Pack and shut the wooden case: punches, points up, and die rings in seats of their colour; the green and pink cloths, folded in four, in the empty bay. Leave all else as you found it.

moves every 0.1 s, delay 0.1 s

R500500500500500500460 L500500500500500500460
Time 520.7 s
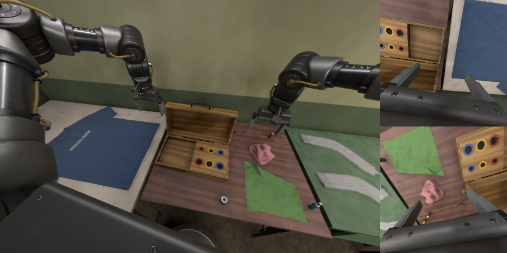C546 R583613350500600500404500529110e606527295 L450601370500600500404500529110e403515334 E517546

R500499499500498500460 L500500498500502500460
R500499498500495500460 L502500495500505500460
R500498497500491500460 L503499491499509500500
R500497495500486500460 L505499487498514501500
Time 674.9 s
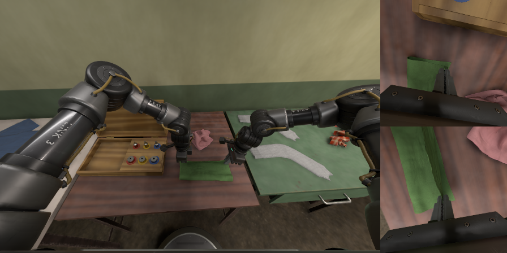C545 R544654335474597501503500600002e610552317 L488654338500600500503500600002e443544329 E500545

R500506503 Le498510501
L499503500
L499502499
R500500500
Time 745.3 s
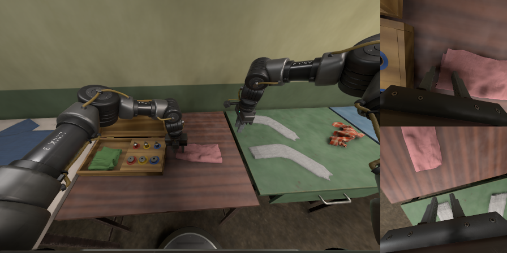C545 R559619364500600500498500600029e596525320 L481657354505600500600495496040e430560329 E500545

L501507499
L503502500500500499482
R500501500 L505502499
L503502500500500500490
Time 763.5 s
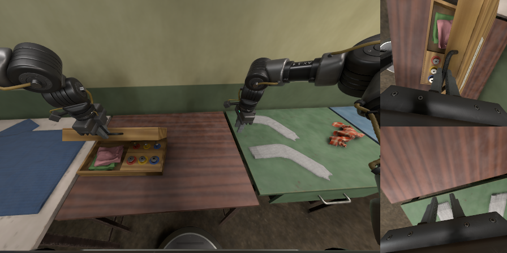C545 R559619364500600500498500600029e596526320 L411605333500599513498487599010e363520290 E500545

L500541463495501501500
L500545466495501501500
L500546471495501501500
L500547475495501501500
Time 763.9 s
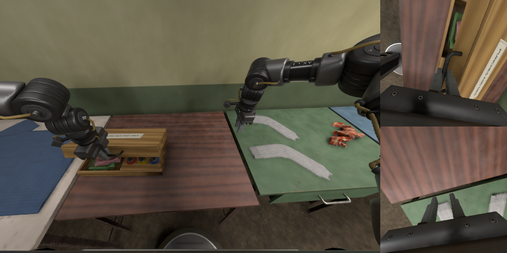C545 R559619364500600500498500600029e596526320 L411622319500600507497493600010e360531291 E500545

L500543481495501501500
L500537487496501501500
L500530491497501501500
L500524494
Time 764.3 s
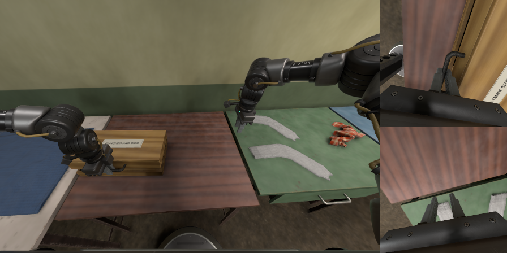C545 R559619364500600500498500600029e596526320 L411638313500600503497497600010e360541294 E500545

L499518496498501500500
L499514497
L499509498498501501500
hold
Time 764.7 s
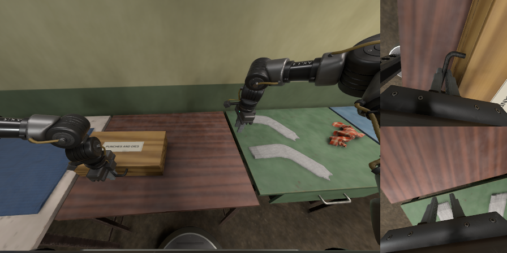C545 R559619364500600500498500600029e596526320 L411644312500600501497499600010e360545295 E500545

hold
hold
L499501499499501501510
L499501499499501501508
hold
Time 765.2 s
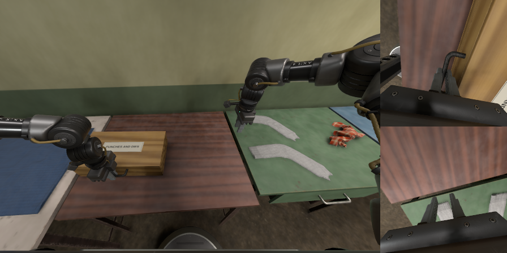C545 R559619364500600500498500600029e596526320 L411644312500600501498499600012e360545295 E500545

hold
hold
hold
L501494501
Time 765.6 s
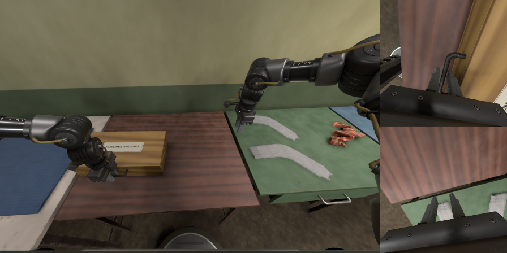C545 R559619364500600500498500600029e596526320 L411644311500600500498500600018e361545296 E500545

L501486500
L500478500
L500474499
L500469500
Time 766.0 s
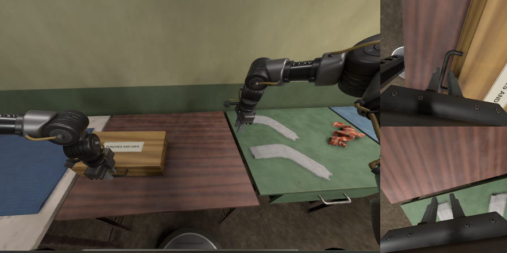C545 R559619364500600500498500600029e596526320 L411637311500600500498500600018e360541294 E500545

L500463500e497473490
L500458500
L500455500500500500500
L501459500
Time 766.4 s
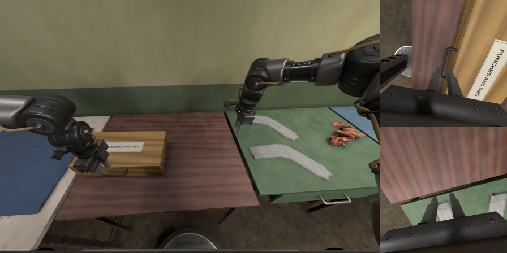C545 R559619364500600500498500600029e596526320 L411621312500600500498500600018e359530289 E500545

L500468500
L500481499
L500492500
L500498500
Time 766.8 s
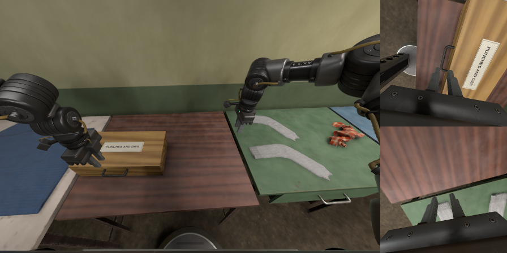C545 R559619364500600500498500600029e596526320 L411612312500600500498500600018e359525287 E500545

hold
hold
hold
hold
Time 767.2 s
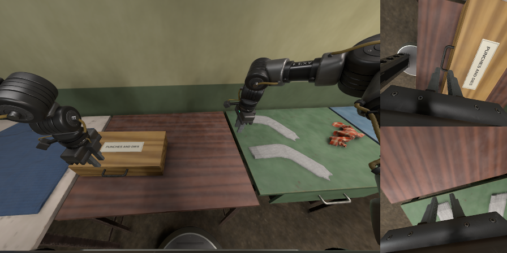C545 R559619364500600500498500600029e596526320 L411612312500600500498500600018e359525287 E500545

hold
hold
hold
hold
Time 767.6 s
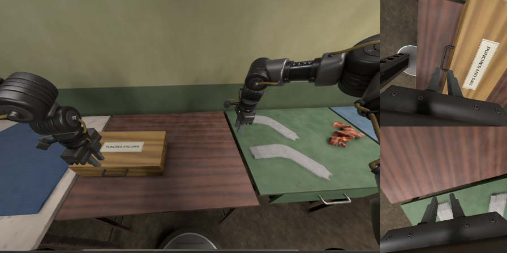C545 R559619364500600500498500600029e596526320 L411612312500600500498500600018e359525287 E500545

done
